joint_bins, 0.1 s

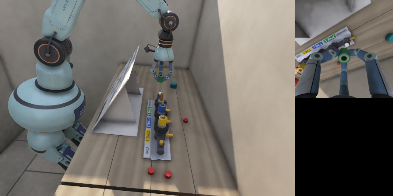R joints -6 13 106 -1 51 -25, 434 51 171, 0 1 -100, 85 53 0, 25, tips 0 -20 146, 18 10 146, -18 10 146. Torso joints 234. Base. Camera 370 -713 521, 1 85 -53, 100 4 8

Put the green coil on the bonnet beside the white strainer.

135 130 127 129 127 120 19 128 128 128 128 128 128 128 128 128 128 128 128 128
